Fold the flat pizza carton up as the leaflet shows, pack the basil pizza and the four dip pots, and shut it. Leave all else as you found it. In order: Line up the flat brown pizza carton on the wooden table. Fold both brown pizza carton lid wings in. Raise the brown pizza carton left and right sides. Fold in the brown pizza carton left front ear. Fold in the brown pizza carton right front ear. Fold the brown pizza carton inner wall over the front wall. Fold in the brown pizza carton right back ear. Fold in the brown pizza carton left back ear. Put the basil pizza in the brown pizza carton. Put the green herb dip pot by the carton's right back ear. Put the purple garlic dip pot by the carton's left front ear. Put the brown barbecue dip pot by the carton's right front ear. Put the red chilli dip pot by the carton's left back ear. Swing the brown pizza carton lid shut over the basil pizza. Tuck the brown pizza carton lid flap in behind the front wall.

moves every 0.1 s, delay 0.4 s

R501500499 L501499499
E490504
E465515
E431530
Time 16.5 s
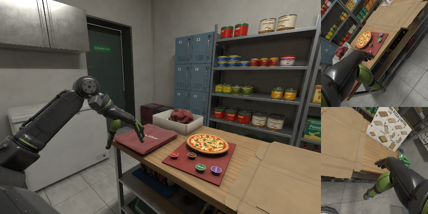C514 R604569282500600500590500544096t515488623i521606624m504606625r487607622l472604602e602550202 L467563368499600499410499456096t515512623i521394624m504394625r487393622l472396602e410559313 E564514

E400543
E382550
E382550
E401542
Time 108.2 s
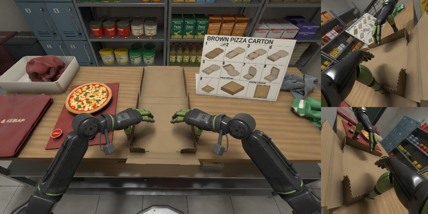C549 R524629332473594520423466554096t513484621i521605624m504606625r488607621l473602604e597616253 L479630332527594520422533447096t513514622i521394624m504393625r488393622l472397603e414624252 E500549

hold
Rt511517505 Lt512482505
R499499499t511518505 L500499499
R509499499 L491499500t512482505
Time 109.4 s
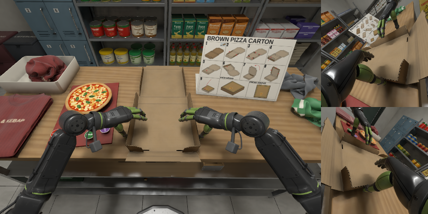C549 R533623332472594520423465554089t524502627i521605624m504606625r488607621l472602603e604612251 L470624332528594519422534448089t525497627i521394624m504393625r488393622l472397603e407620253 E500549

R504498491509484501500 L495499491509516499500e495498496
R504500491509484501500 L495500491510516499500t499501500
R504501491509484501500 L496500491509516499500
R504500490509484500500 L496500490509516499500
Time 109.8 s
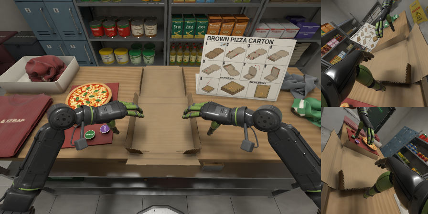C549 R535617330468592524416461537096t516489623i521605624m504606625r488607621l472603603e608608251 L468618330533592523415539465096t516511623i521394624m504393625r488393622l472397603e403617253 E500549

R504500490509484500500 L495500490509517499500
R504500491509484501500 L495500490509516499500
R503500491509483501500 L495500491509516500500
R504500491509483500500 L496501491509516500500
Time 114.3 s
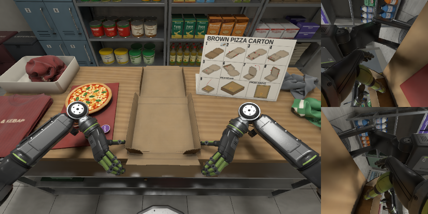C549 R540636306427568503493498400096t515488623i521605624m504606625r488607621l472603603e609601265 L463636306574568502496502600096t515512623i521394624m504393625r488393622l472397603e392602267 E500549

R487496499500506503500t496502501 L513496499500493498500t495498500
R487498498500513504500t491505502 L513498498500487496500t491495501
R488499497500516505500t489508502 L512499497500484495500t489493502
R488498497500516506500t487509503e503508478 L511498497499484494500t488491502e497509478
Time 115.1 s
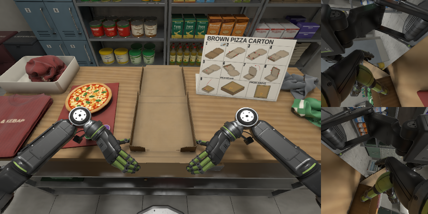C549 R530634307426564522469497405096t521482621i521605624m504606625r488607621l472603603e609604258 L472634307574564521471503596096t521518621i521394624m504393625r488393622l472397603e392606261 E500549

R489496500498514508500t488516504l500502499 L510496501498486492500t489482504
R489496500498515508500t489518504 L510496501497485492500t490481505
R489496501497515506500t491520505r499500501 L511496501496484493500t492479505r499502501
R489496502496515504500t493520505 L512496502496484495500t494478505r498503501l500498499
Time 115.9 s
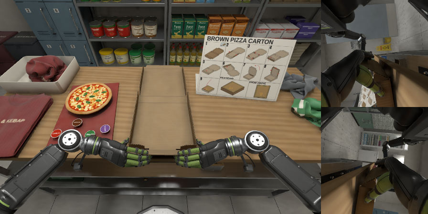C549 R525632310436555553429482432096t511482621i521605624m504606625r488609621l470604602e611607240 L478632310565555552430518569096t510518620i521394624m504393625r489391621l471396602e390610242 E500549

R491496501495508501500t500525506 L509496502495491499500t502476506r496504501
Rt501527507r496497501l505504497 Lt503476506r495504502l504498498
Rt502528507l506504497 Lt504475506
Rt503528507r495497501l507503498 Lt504475506r494503502l505497498
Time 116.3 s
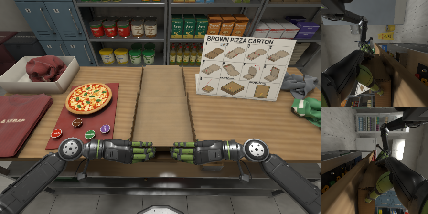C549 R523631313448560561416474453096t510482620i521605624m504606625r490608621l469603603e611607237 L480631312553559560417525549096t509516621i521394624m504393625r491392621l470396603e390610239 E500549

Rt504529507 Lt505474506l505496497
Rt504530507r494497501l507503498 Lr493502501l505495497
R494500498499500502500t504531507l507505497 L506500500498498498500t505474506l506495497
R494501501495505506500t504531506r493497501l507506496 L507502502494493494500t505474506r492502501
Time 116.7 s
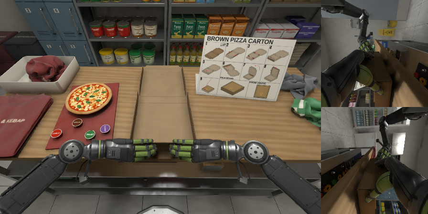C549 R523631313450561562414474456096t511483621i521605624m504606625r490608621l469603603e611607237 L480631313552560561415526546096t511516621i521394624m504393625r491394622l470398603e390610239 E500549

R494502504492510506500t505531506r493496501 L509503504492488493500t506474506l506495497
R493502505492513503500t508530506 L509502505491485497500t509475506r489503501
R491499504491513500500t511530506e501499506 L510500506490486501500t512475506
R491498504488508498500t513529506r490493503l508504497 L509498505488491503500t512475506r487506502
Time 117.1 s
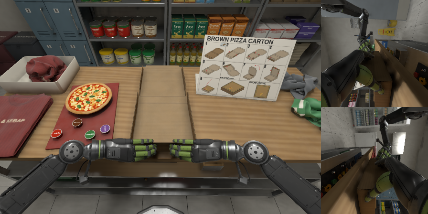C549 R523631314451561562413471460096t510484621i521605624m504606625r491608621l470603603e611607236 L481631313550561561414529542096t509515622i521394624m505393625r492393621l470396603e391611238 E500549

R492497504485503497500t512529506l508505497 L508497505485496504500t511475506l508495496
R494498504483500496500t510526505r490493502l509504497 L506498505483499504500t507480504r490504501l506499499
R500498505482499496500t506512502r493490502l507501499 L500498504484501503500t498512497r499499500l501501501
R501498505481500498500t504507501r493489503 L499498501490503501500t495520496r502498500l500502501
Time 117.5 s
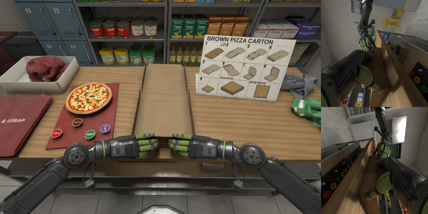C549 R522632317462570560408469478096t512489623i521605624m505606625r491609621l470604602e612606239 L482632316539570560408531524096t514512623i521394624m504393625r488393621l471393600e392612240 E500549

R501498506481502500500t503504500r494488504 L498497499497503499500t495518496l500502501
R501498506481504501500t501501500r495487504l507498501 L498498498501503498500r502498499l500501501
R501498507482505501500t499498500l508497501 L498499497505503497500t498504499r502499499l500501501
R501498507483507500500t495487497r496491502l507499500 L499499496508502497500r502499499l501502502
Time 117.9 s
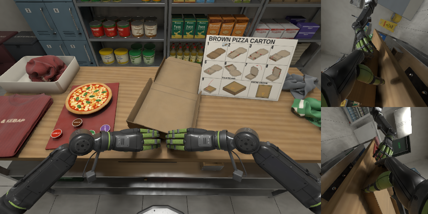C549 R521631317465585540406469484088t520503627i521605624m504606625r486611620l471609599e610607250 L483632316537582544407531519094t518503625i521394624m504393625r484395622l471393601e394612248 E500549

R500501507483508498500t495485496r496494501l507498501 L499500495511502498500r502500500l501501501
R500504508484509496500t496488497r497494501l508498501 L499502494515501499500
R499506508484509495500r497495501l508497502 L499504495517499500500
R498508506486508494500t499497499l508496502 L500504497516496501500
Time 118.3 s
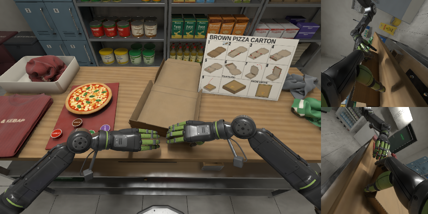C549 R521630319466592519406465499091t519500626i521605624m504606625r486604622l472607601e607607257 L482631315541578547409534524096t515512623i521394624m504393625r487393621l472395602e393612246 E500549

R499510504489506494500r496495502l508495503 L501505500513493503500
Rl507494504 L503505501511490506500
Rl508493505 L504504502508489507500
Rl508492504
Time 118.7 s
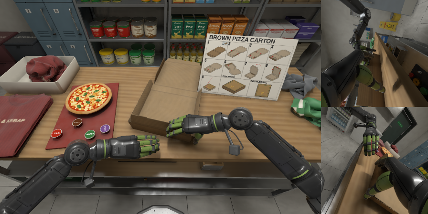C549 R520629323469595505407468517096t516488623i521605624m504606625r487606621l473610598e605606263 L482632314541565564409527530096t515512623i521394624m504393625r488393622l472395602e392612238 E500549

Rl508494503 L500499501501498501500
R501505501498500497500l508495502
Rr494495501l507497501 L500500501
Rl507498501
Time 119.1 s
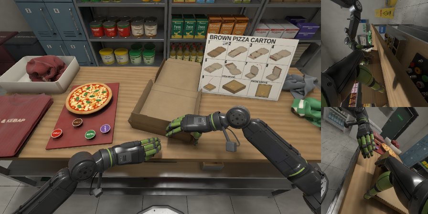C549 R520630323471596502406471521096t515488623i521605624m504606625r488606622l474604602e604606264 L483633315527559576404518521096t515512623i521394624m504393625r488393622l472395602e398616231 E500549

Rr494496501l506499501
Rl506499500
Rr494496501l505500500
Rr494496501l504501500
Rl504501500
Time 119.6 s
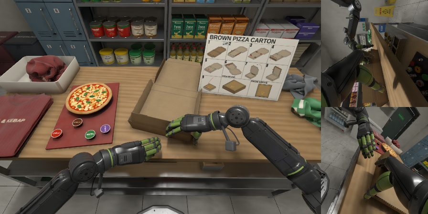C549 R520631323472596501406472520096t515488623i521605624m504606625r488606622l474601604e604606264 L483633315527559576404517521096t515512623i521394624m504393625r488393622l472395602e398616231 E500549

Rl503501500
Rr494496502l503501500
Rl502501500
Rl501501500
Rl500501500
Rl500502500
hold
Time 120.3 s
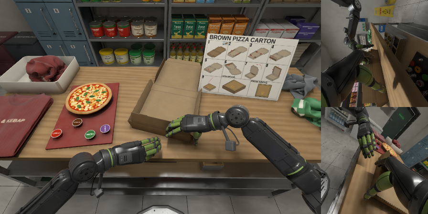C549 R520631322472596501406472520096t515488623i521605624m504606625r487607621l474602603e604606264 L483633315527559576404517521096t515512623i521394624m504393625r488393622l472395602e398616231 E500549

Rl501502500
Rl501502499
Rr497496501l501502499
hold
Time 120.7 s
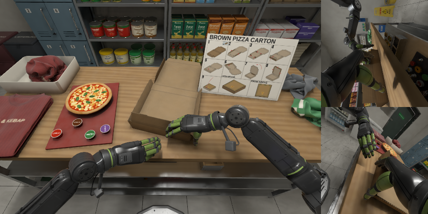C549 R520631322472596501406473520096t515488623i521605624m504606625r486607622l471603603e604606264 L483633315527559576404517521096t515512623i521394624m504393625r488393622l472395602e398616231 E500549

hold
Rr499497501l503501500
Rl503501500
Rr500498500l503501500
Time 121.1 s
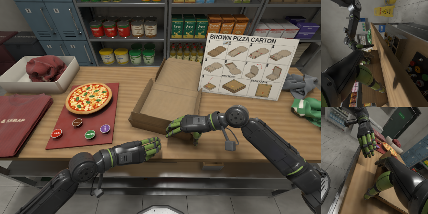C549 R520631322473596500406473521096t515488623i521605624m504606625r485606622l470604602e604606264 L483634315527559576404517521096t515512623i521394624m504393625r488393622l472395602e398616231 E500549

hold
Rl503500500
Rl502500500
Rr499499501
hold
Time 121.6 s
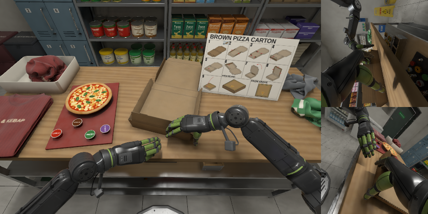C549 R521631322473596500406473521096t515488623i521605624m504606625r486606622l471605602e604606264 L483634315527559576404517521096t515512623i521394624m504393625r488393622l472395602e398616231 E500549

Rr499499501
Rr499499500
hold
Rr499500500
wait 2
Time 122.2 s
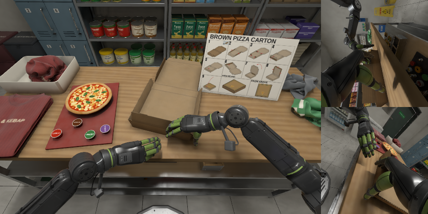C549 R521631322473596500406474521096t515488623i521605624m504606625r487606622l472605602e604606264 L483634315527559576404517521096t515512623i521394624m504393625r488393622l472395602e398616231 E500549

Rl502500501
Rl502500501
Rl501500501
Rl502499501
Rl501499501
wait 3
Rl501501500
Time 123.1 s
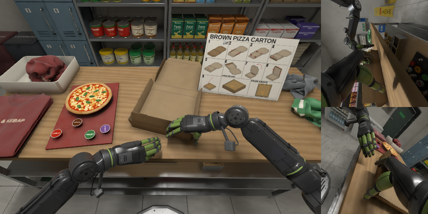C549 R521632322473596500406474521096t515488623i521605624m504606625r488607622l472604602e604606264 L483634315527559576404517521096t515512623i521394624m504393625r488393622l472395602e398616231 E500549

Rl501502499
hold
hold
Rl501501500
hold
hold
Rl500502499
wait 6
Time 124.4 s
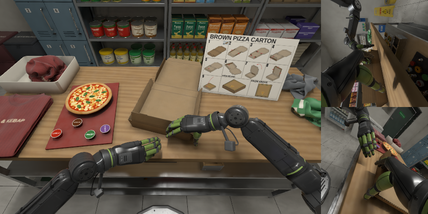C549 R521632322473596500406474521096t515488623i521605624m504606625r488607622l471605602e604606264 L483634315527559576404517521096t515512623i521394624m504393625r488393622l472395602e398616231 E500549

Rl501501500
Rl501501500
Rl501501500
hold
hold
Rl501501500
hold
hold
Rl502500500
Rl502499501
Rl502499501
Rr498500500l501500500
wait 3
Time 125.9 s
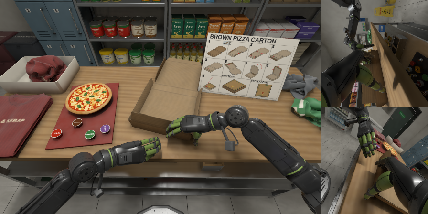C549 R521632322473596500406474521096t515488623i521605624m504606625r488607621l472604602e604606264 L483634315527559576404517521096t515512623i521394624m504393625r488393622l472395602e398616231 E500549

hold
hold
hold
hold
hold
hold
Rr499499500
hold
hold
hold
hold
hold
hold
hold
Rr498500501
hold
hold
hold
hold
Rr499498500
Rl501499501
Rl501499501
Rl501500500
Rl501500500
hold
hold
hold
Rr499500500
hold
Rl501501500
hold
hold
hold
hold
Rl501502499
hold
hold
Rr498500501
hold
hold
Rr499498500
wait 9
Rr499499501
hold
hold
Rl501500500
Rr498498500
hold
hold
L489479501
L479459502
L477455506498499500500
Rr499499501 L482462512494498501500
L490472522490496501500
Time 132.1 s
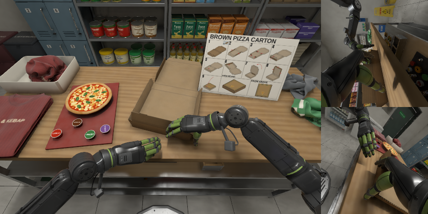C549 R521632322473596500406474521096t515488623i521605624m504606625r487606622l471604602e604606264 L483633315527560576404518521096t515512623i521394624m504393625r488393622l472395602e396615231 E500549

L497482530486495501500e512504546
Rr499499500l501501500 L501488535483494502500e519504553
L503489537482494502500e520499556
Rr499500500 L503490537482494502500e521493554
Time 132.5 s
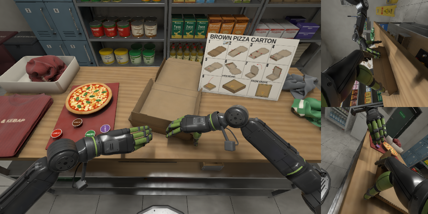C549 R521632322473596500406474521096t515488623i521605624m504606625r487606622l471604602e604606264 L474616319525564573403518518096t515512623i521394624m504393625r488393622l472395602e390610242 E500549

L503492537482494502500
Rl501502499 L503494537483494502500
Rl501502499 L503497537483494503500
L502500537482494503500
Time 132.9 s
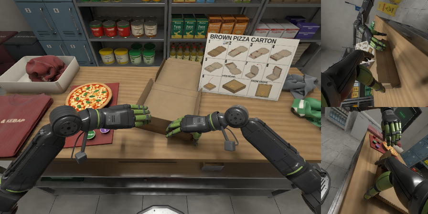C549 R521632322473596500406474521096t515488623i521605624m504606625r487606622l472604603e604606264 L474612334517581557402518504096t515512623i521394624m504393625r488393622l472395602e398609265 E500549

R500499499 L502502537483493502500
L503503537483493502500
L503504536483494503500
Rl501501500 L502508532485495504500
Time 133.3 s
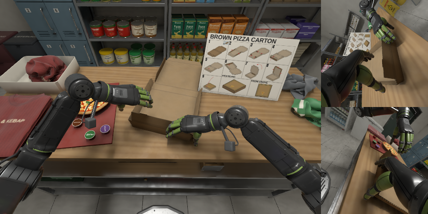C549 R521632322473596500406474521096t515488623i521605624m504606625r488607622l472605602e604606264 L475611349509594534401513491096t515512623i521394624m504393625r488393622l472395602e408603284 E500549

Rr499499500l501501500 L502514526488495504500
Rl501501500 L502524515492496506500
L503533505496498509500
Rl501500500 L503537500498500510500
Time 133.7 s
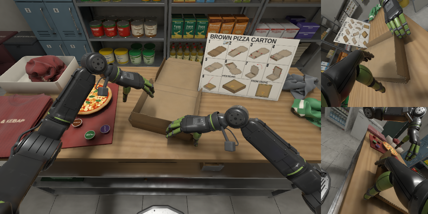C549 R521632322473596500406474521096t515488623i521605624m504606625r488607622l472605602e604606263 L475613364503600509402505479096t515512623i521394624m504393625r488393622l472395602e420592298 E500549

L503537499498500509500
L502531499499500508500
L501524499499500506500
L500517499500500503500
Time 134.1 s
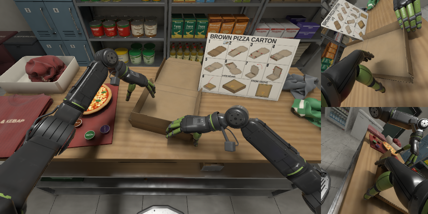C549 R521632322473596500406474521096t515488623i521605624m504606625r488607621l472605602e604606263 L476625369492600498403492475096t515512623i521394624m504393625r488393622l472395602e427590301 E500549

L499513499500500502500
L499508498
Lm499499501
Rl502499500
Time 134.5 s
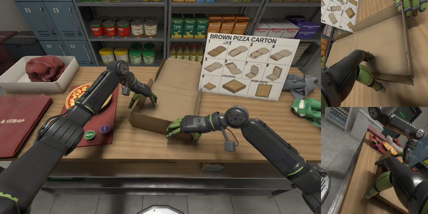C549 R521632322473596500406474521096t515488623i521605624m504606625r488607621l471605602e604606263 L476637369482598495405481476096t515512623i521394624m504393625r488393622l472395602e431592301 E500549

hold
L497507498
R499494496l501501500 Lm499497501
R497487490r498500500l500501500
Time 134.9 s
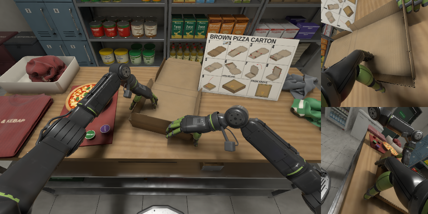C549 R521632322473596500406474521096t515488623i521605624m504606625r488607621l471605602e604606264 L477638370483598497405483476096t515512623i521394624m504395624r488393622l472395602e431592302 E500549

R497483483l501500500 Lm499496502
R498483478l503498501
R500484477500501500500r499501500 Lm498495501
R501485480500502500500l504497502
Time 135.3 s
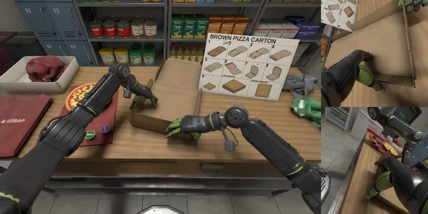C549 R520631321474596500406474521096t515488623i521605624m504606625r488606622l472604602e605606264 L477638370483599497404483476096t515512623i521394624m505395625r488393622l472395602e431592302 E500549

R504485494500506501500l499501500
R508483511501510501500r501500500l498502499 Lm498495500
R512483526502514501500
R515484536502517501500 Lm498494500
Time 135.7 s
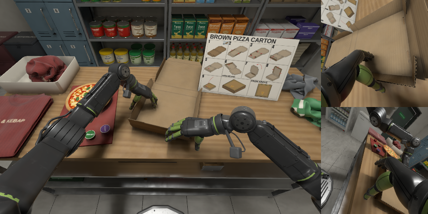C549 R520624313474596501406474522096t515488623i521605624m504606625r486607622l474602603e609603260 L477638371484599497404483476096t515512623i521394624m505395626r488393622l472395602e431592302 E500549

R516489540502519501500
R516493541503519501500
R516496541503519501500
R516497542503519501500 Lm497493499
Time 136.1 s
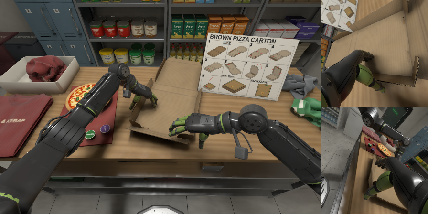C549 R524617319473596507411472537096t515488623i521605624m504606625r487607622l472603603e611601261 L477638371484599497404483476096t515512623i521394624m505395626r488393622l472395602e431592302 E500549

R515498541503519501500
R515499540503519501500
R510499528503513501500
R504499512502506500500
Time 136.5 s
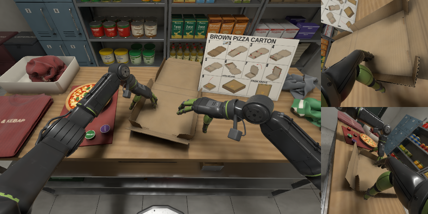C549 R531614337475595518425469559096t515488623i521605624m504606625r487607622l472603603e609602263 L477638370484599497404483476096t515512623i521394624m504395626r488393622l472395602e431592302 E500549

Lm497493500
Lm497492500
hold
R500500500
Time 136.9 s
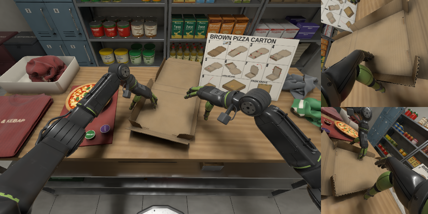C549 R537614351478594526441466573096t515488623i521605624m504606625r487607622l472603603e605604266 L477638370484599497404483476096t515512623i521394624m504395625r488393622l472395602e431592302 E500549

Lm497492499
hold
hold
R500501500 L498507498499500502500
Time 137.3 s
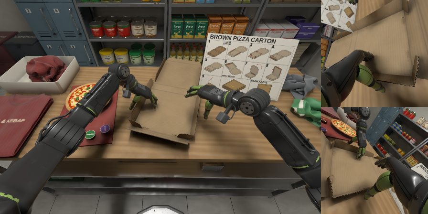C549 R537614351478594527441465573096t515488623i521605624m504606625r487607622l472603603e605604266 L477638370484599497404483476096t515512623i521394624m504394625r488393622l472395602e431592302 E500549

R499510501 L497502498500500496500m497492499
R499520503 L496495497502499489500m497492499
R498524503 L496488497503499485500
R498523501e493510495 L495484496504499484500m502504500
R498519500 L495486496505498484500m503507501
R499516500 L495490498505496483500
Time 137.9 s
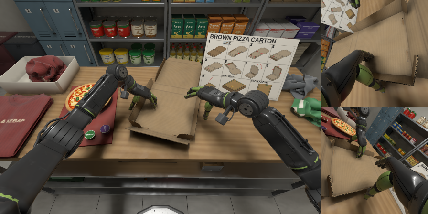C549 R537618352478594526441466573096t515488623i521605624m504606625r487607622l472603603e604605264 L476638369492600498403492476096t515512623i521394624m501387625r488393622l472395602e428595299 E500549

R498513500 L495493499505495483500
R497511500 L496495500504495485500
R492507501 L503497498503496489500
R487503503 L510497496502498494500
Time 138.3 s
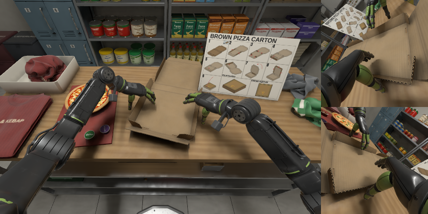C549 R536627353478594527441465573096t515488623i521605624m504606625r487607622l472603603e603608262 L476632369516599505405517473096t515512623i521394624m504392625r488393622l472395602e422600293 E500549

R485499503 L514497494501499498500
R484497503 L515496495
R484495503 L516496495
R486496502500499500500 L514496493t502498501
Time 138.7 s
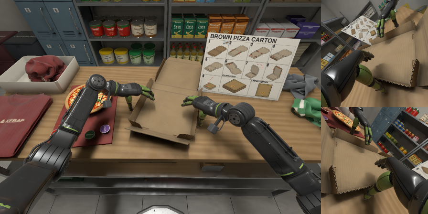C549 R533631354478594527441466573096t515488623i521605624m504606625r487607622l472603603e600610262 L478631368532594511411534469096t515512623i521394624m504393625r488393622l472395602e421606288 E500549

R490497495500497500500t502502501 L506497485500497499500
R492497486500495500500t503504502 L499498476500494499500t504495502
R493498481500493500500t505507503 L496499470500492500500t506492503
R494498481500493501500t506508503 L497498469500492500500t507491504
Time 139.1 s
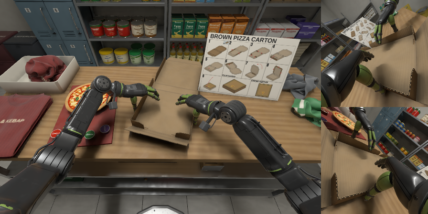C549 R527630355478594526440466573096t513485621i521605624m504606625r487607622l472603603e596611266 L484630367532594511411534469096t512516621i521394624m504393625r488393622l472395602e423607287 E500549

R495499482500493501500t506509503 L497499470500493499500t507491504
R495499482500493501500t507510503 L497500471499493499500t507490504
R494499482500493501500t507511504 L497500470499492499500t508489504
R493498482500493501500t508511504 L497499470500492499500t508489504
